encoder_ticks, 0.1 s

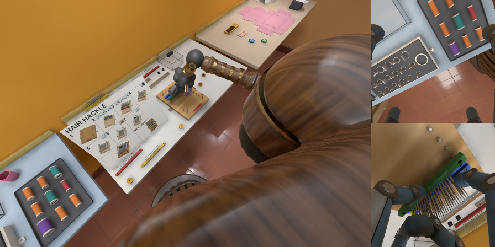R joints 81 60 -95 121 52 -79 24, 639 -358 91, 39 11 -92, 89 23 40, 0, tips 0 -30 178, 59 0 181, 0 -26 114, -58 0 181. L joints 104 91 -77 118 97 -101 135, 413 621 336, 0 0 -100, 50 -87 0, 195, tips 0 110 179, 110 0 179, 0 -110 179, -110 0 179. Torso joints 340. Base. Camera 88 -36 766, 40 -27 -88, -56 -83 0
2965,2727,972,3419,2642,1145,2318,0,0,-30,178,59,0,181,0,-26,114,-58,0,181,3234,3080,1177,3394,3154,896,3581,195,0,110,179,110,0,179,0,-110,179,-110,0,179,340,0,0,2048

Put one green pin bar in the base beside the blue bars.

2960,2726,967,3411,2638,1145,2317,0,0,-30,178,48,0,180,0,-26,113,-48,0,180,3234,3080,1177,3394,3154,896,3581,195,0,110,179,110,0,179,0,-110,179,-110,0,179,340,0,0,2048
